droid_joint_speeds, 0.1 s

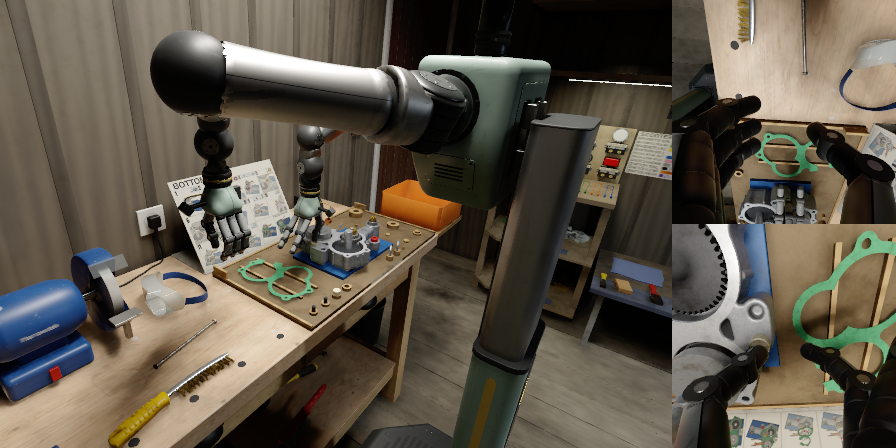R joints 89 1 -112 85 -68 0 84, 483 37 117, 0 -1 -100, 0 100 -1, 30, tips 0 -24 145, 23 101 131, 0 23 146, -23 102 130. L joints 113 66 -121 115 -77 4 -43, 451 371 232, -1 0 -100, 100 -1 -1, 42, tips 0 31 144, 23 -30 146, 0 -29 146, -23 -29 146. Torso joints 921. Base. Camera -198 833 632, 54 -74 -40, -80 -60 4

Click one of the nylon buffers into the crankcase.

[0.01, 0.00, 0.01, 0.00, -0.01, 0.01, 0.00, 0.76, 0.000, 0.000, 0.000, 0.000, 0.000, 0.000, 0.000, 0.000, 0.000, 0.000, 0.000, 0.000, 0.00, 0.00, 0.00, 0.01, 0.00, 0.00, 0.01, 0.67, 0.000, 0.000, 0.000, 0.000, 0.000, 0.000, 0.000, 0.000, 0.000, 0.000, 0.000, 0.000, 0.000, 0.000, 0.000, 0.00]
